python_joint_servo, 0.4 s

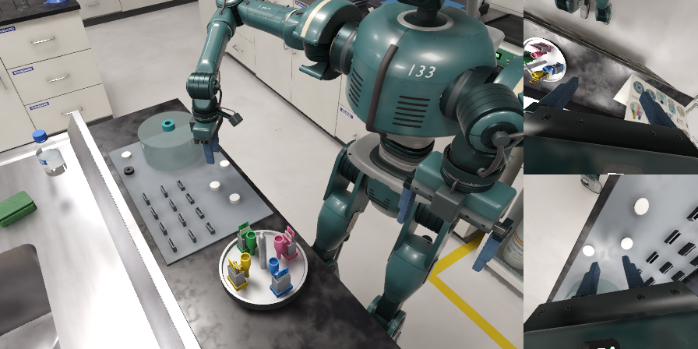R joints 74 92 -93 127 -101 75 -89, 301 -378 97, -1 1 -100, 81 59 0, 41. L joints -22 126 40 125 125 -82 52, 334 249 325, 0 0 -100, 0 100 0, 110. Torso joints 466. Base. Camera 771 355 797, -49 -55 -67, -73 68 -3
right.servo_j([1.300, 1.599, -1.630, 2.224, -1.756, 1.303, -1.553])
right.gripper.move(0.041)
left.servo_j([-0.379, 2.195, 0.705, 2.180, 2.176, -1.427, 0.901])
left.gripper.move(0.110)
torso.move(0.466)
base.move(0.000, 0.000, 0.000)

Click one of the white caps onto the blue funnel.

right.servo_j([1.173, 1.708, -1.739, 2.244, -1.889, 1.107, -1.470])
left.servo_j([-0.379, 2.196, 0.705, 2.180, 2.176, -1.427, 0.901])
